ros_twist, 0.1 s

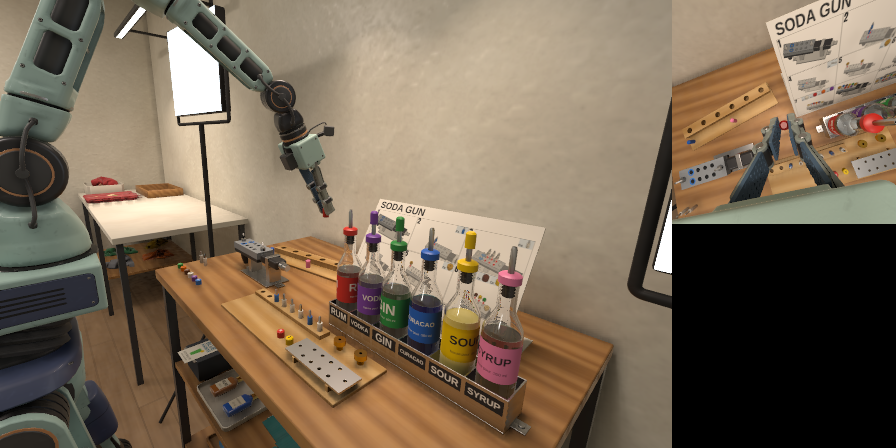R 580 -77 263, 44 -3 -90, -7 -100 0, 14. Base. Camera 63 -734 422, 63 74 -24, 77 -64 1

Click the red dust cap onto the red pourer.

twist: {linear: {x: -0.063, y: -0.209, z: 0.096}, angular: {x: 0.01, y: -0.01, z: -0.34}}
gripper: {position: 0.000}
cmd_vel: {linear: {x: 0.000, y: 0.000}, angular: {z: 0.00}}
